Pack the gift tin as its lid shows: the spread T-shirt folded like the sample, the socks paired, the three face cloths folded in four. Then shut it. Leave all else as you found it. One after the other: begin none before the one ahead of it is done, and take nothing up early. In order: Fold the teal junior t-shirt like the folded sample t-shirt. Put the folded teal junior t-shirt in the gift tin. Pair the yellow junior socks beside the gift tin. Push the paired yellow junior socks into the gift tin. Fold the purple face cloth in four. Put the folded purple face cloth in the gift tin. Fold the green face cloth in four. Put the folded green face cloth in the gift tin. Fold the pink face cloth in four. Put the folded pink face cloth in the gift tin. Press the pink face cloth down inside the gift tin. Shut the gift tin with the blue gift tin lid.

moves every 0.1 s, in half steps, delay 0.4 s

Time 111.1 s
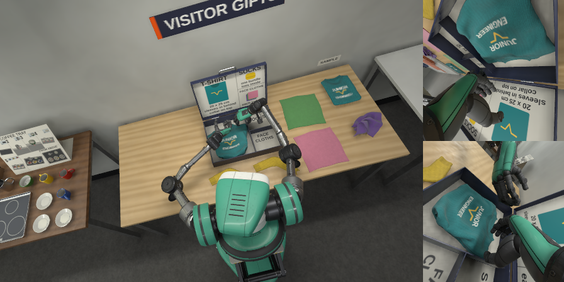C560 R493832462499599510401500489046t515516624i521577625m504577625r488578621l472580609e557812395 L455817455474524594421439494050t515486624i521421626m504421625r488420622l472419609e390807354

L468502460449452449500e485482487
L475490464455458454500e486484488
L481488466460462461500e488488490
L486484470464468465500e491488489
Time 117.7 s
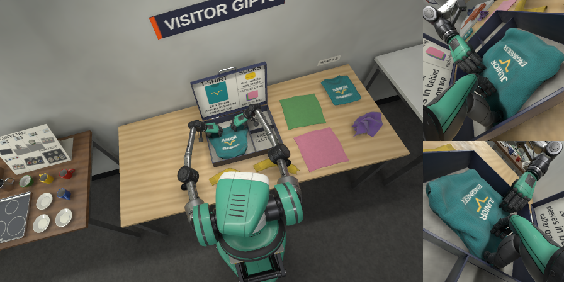C560 R487855465499600504402500478045t515516624i521576626m504577625r488578621l472580609e542811396 L445855454499600504402500479045t515483624i521423625m504423625r488422622l472420609e415807369

Li500499501
R500506500499500502500 L499504502500500497500m500499500e500494500
R500508500498500506500 L499506502499500492500
R500510500498500509500i500503500 L499504502502498491500
Rt500500501
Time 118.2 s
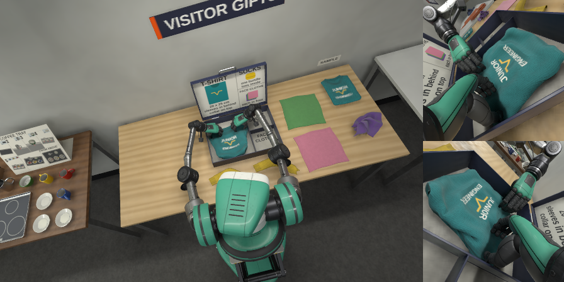C560 R487855465499600504402500478046t515516624i521577625m504577625r488578621l472580609e542811396 L445856454499600504402500479045t515483624i521423625m504423625r488422622l472420609e414807368

Ri500503501
L502504501
hold
Rt500501500i499500500m500499500r500499500l500498500 Lt500499500i500501500m500501500r500501500
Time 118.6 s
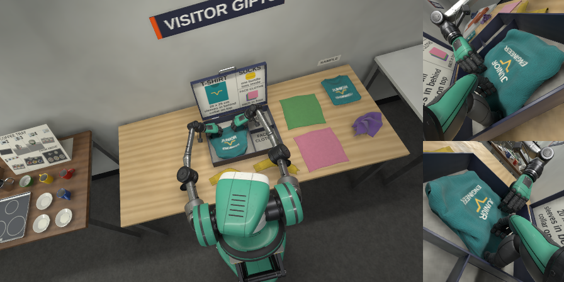C560 R487855465494600502403495478046t515516624i521578625m504577625r488578621l472580609e542812395 L445856454504600505403505478046t515484624i521423625m504422625r488422622l472420609e413808368

Rt500505500i500494500m500495500r500495500l500494500 L502504501t500495500i500505500m500505500r500505500l501504500
R496508499l500494500 L506504502
R493508499t500506499i500494499m500495500r500495500l500494500 L507504504i500505500m500505500r500506500l500504500
R494510501t500506499i500493499m500495500r500495500l500494500 L506504502t500496500i500505500m500505500r500506500l500504500
R496508499i500494500m500495500r500495500l500495500 L506504502i500505500m500504500r500506500l500504500
R496508499i500496500m500495500r500495500l500495500 L506504502t500496500i500505500m500504500r500506500l500504500
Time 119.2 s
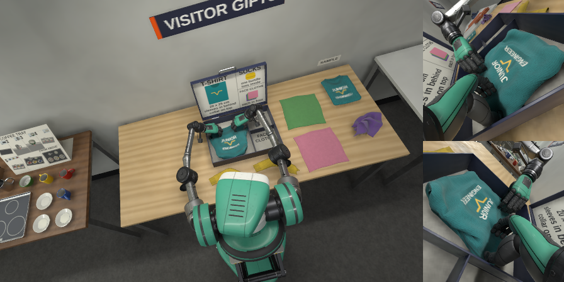C560 R487855465494600503403495478042t515518625i521576626m504574625r488575621l472576609e542812395 L446856454504600505403505478041t515481624i521425625m504425625r488425622l473422609e413808368

R496508499t501503500i500496500m500495500r500495500l500495500 L506504502t500496500i500505500m500505500r500506500l500504500
R494508501i500495500m500495500r500495500l500495500 L506504502t500496500i500505500r500506500l500504500
R494508501t501503500m500495500r500495500l500495500 L506504502t500495500i500505500m500505500r500506500l500505500
R496508499t500504500i500496500m500495500r500495500l500495500 L506504502t500495500i500505500m500505500r500506500l500505500
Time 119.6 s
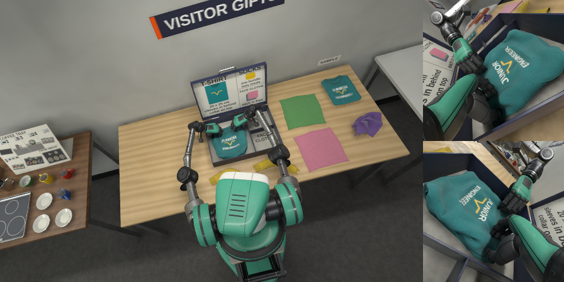C560 R485855464494600502403495478030t514524624i521569625m504568625r488569621l472569609e542812395 L447856455504600505403505478032t515477624i521431625m504431625r488432622l473427609e414808368

R496508499i500495500m500495500r500495500l501495500 L506504502t500495500i500505500m500505500r500506500l500505500
R496508499t500504500m500495500r500495500l501495500 L506506502t500495500i500505500m500505500r500506499l500506500
R494508501t500505500i500496500m500495500r500495500l500495500 L505506504t500494500i500506500m500505500r500506499l500506500
R494510501t500505500i500496500m500495500r500495500l500496500 L506506502t500493500i500506500m500505500r500506500l500506500
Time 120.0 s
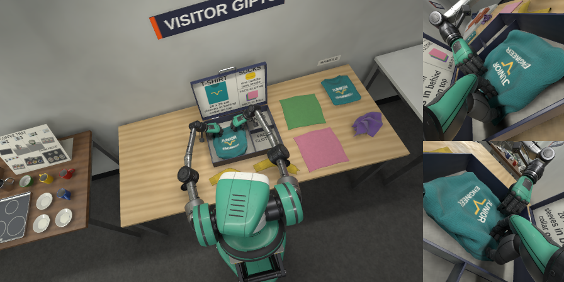C560 R484855464494600502403495478023t515526624i521565625m504562625r488563622l472562609e541812395 L448856455504600505403505478022t515473624i521436625m504436625r488440622l472432609e415808368

R494510501t500506500i500496500m500495500r500495500l500495500 L506506502t500492500i500506500m500505500r500505500l500506500
R496508499t501507500i500496501m500494500r500495500l500495500 L506506502t501496499i500507500m500506500r500505500l500506500
R497510500t501506499i500496500m500494499r500495500l500495500 L505506504i500508499m500506500l500506500
Rt501503499i500495500m500494499r500495500 Li500509498m500507499l500506500
